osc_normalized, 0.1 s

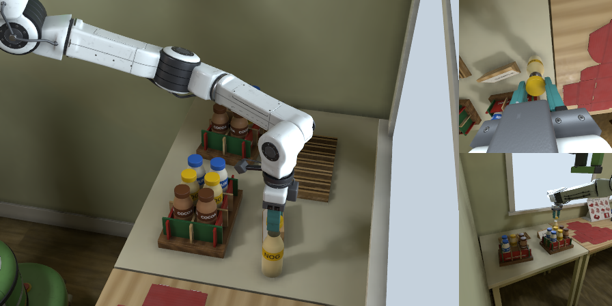R 916 -241 982, 0 0 -100, -22 -98 0, 39. Base. Camera 820 -1297 2029, -1 78 -63, 100 1 0

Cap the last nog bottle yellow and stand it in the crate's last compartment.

[0.002, -0.001, -0.075, 0.000, 0.000, 0.000, 1.00, 0.000, 0.000, 0.000]
